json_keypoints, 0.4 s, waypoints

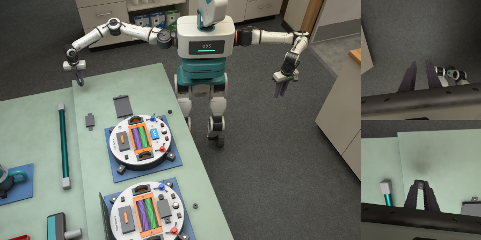R 102 -795 92, 0 -1 -100, -7 100 -1, 15. L 382 399 208, 0 0 -100, 32 -95 0, 25. Base. Camera 1573 -201 1440, -64 2 -77, 4 100 -1
{"right": {"points": [102.3, -794.7, 212.1, 103.0, -812.8, 92.2, 100.6, -778.1, 92.0]}, "left": {"points": [382.3, 399.2, 327.7, 389.4, 377.9, 207.7, 374.8, 420.6, 207.7]}, "base": [0.0, 0.0, 0.000]}

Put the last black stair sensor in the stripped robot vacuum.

{"right": {"points": [218.1, -708.8, 225.5, 219.1, -719.1, 105.6, 216.6, -699.0, 105.5]}, "left": {"points": [382.4, 399.2, 327.6, 389.8, 377.6, 207.7, 375.1, 420.3, 207.6]}}
